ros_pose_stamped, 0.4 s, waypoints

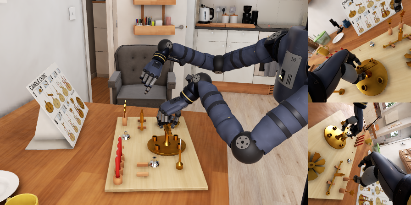R 626 -236 186, 43 3 -90, 9 99 8, 19, tips 15 23 124, 16 70 125, 7 43 75, -10 40 66, -21 39 59. L 542 -38 105, 8 -12 -99, -99 -16 -6, 17, tips 15 -25 124, 16 -69 125, 7 -44 74, -10 -40 66, -21 -39 60. Base. Camera 582 1019 592, 1 -94 -35, -100 -1 1
right_pose: {position: {x: 0.6265, y: -0.2362, z: 0.1856}, orientation: {x: 0.051, y: 0.974, z: 0.028, w: 0.219}}
right_gripper: {position: 0.0185}
right_thumb: {thumb_x: 0.0151, thumb_y: 0.0233, thumb_z: 0.1243}
right_index: {index_x: 0.0155, index_y: 0.0704, index_z: 0.1251}
right_middle: {middle_x: 0.0065, middle_y: 0.0432, middle_z: 0.0747}
right_ring: {ring_x: -0.0096, ring_y: 0.0402, ring_z: 0.0656}
right_little: {little_x: -0.0209, little_y: 0.0390, little_z: 0.0592}
left_pose: {position: {x: 0.5415, y: -0.0379, z: 0.1047}, orientation: {x: 0.757, y: -0.649, z: 0.070, w: 0.018}}
left_gripper: {position: 0.0165}
left_thumb: {thumb_x: 0.0155, thumb_y: -0.0247, thumb_z: 0.1239}
left_index: {index_x: 0.0155, index_y: -0.0687, index_z: 0.1254}
left_middle: {middle_x: 0.0066, middle_y: -0.0437, middle_z: 0.0741}
left_ring: {ring_x: -0.0096, ring_y: -0.0404, ring_z: 0.0657}
left_little: {little_x: -0.0210, little_y: -0.0389, little_z: 0.0597}
base: {forward: 0.0000, left: 0.0000, turn_left: 0.000}

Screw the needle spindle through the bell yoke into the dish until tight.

right_pose: {position: {x: 0.6264, y: -0.2362, z: 0.1856}, orientation: {x: 0.051, y: 0.974, z: 0.028, w: 0.219}}
right_gripper: {position: 0.0187}
right_thumb: {thumb_x: 0.0153, thumb_y: 0.0230, thumb_z: 0.1243}
right_index: {index_x: 0.0155, index_y: 0.0705, index_z: 0.1251}
right_middle: {middle_x: 0.0065, middle_y: 0.0432, middle_z: 0.0748}
right_ring: {ring_x: -0.0097, ring_y: 0.0403, ring_z: 0.0655}
right_little: {little_x: -0.0206, little_y: 0.0391, little_z: 0.0591}
left_pose: {position: {x: 0.5400, y: -0.0274, z: 0.1644}, orientation: {x: 0.748, y: -0.659, z: 0.076, w: 0.023}}
left_gripper: {position: 0.0161}
left_thumb: {thumb_x: 0.0156, thumb_y: -0.0248, thumb_z: 0.1239}
left_index: {index_x: 0.0155, index_y: -0.0685, index_z: 0.1253}
left_middle: {middle_x: 0.0066, middle_y: -0.0439, middle_z: 0.0742}
left_ring: {ring_x: -0.0097, ring_y: -0.0406, ring_z: 0.0657}
left_little: {little_x: -0.0207, little_y: -0.0389, little_z: 0.0598}
